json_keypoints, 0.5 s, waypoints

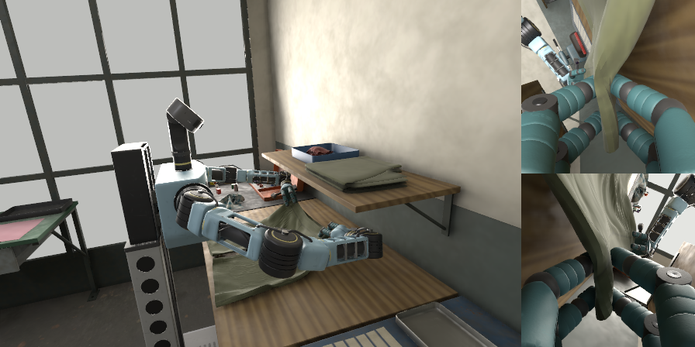R 514 -171 104, -12 95 -28, -40 21 89, 0, tips 19 -8 132, 19 8 133, -19 1 130, -19 -13 131. L 516 166 103, -21 -93 -30, 43 19 -88, 0, tips 19 5 132, 19 -8 132, -19 -8 133, -19 8 133. Base. Camera 71 -991 589, 25 94 -25, 96 -27 -8
{"right": {"points": [528.3, -285.1, 137.5, 518.2, -172.8, 95.1, 510.1, -168.6, 112.9], "thumb": [18.8, -7.6, 131.6], "index": [18.6, 7.8, 132.8], "middle": [-18.6, 0.6, 130.1], "ring": [-18.6, -13.0, 130.5]}, "left": {"points": [540.4, 277.9, 140.0, 519.9, 168.2, 94.6, 511.4, 164.4, 112.3], "thumb": [19.4, 4.6, 131.9], "index": [18.6, -7.9, 131.9], "middle": [-18.6, -7.7, 132.8], "ring": [-18.6, 8.2, 132.7]}, "base": [0.0, 0.0, 0.000]}

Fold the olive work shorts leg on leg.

{"right": {"points": [536.0, -282.6, 124.9, 527.1, -174.1, 73.4, 521.6, -167.7, 91.6], "thumb": [18.7, 16.2, 117.6], "index": [18.6, -28.2, 107.8], "middle": [-18.6, -28.1, 108.6], "ring": [-18.6, 18.2, 112.1]}, "left": {"points": [549.1, 274.6, 126.5, 529.8, 168.8, 72.3, 523.6, 162.6, 90.3], "thumb": [18.5, -19.8, 116.5], "index": [18.6, 27.4, 107.7], "middle": [-18.6, 29.0, 106.9], "ring": [-18.6, -28.0, 107.4]}}
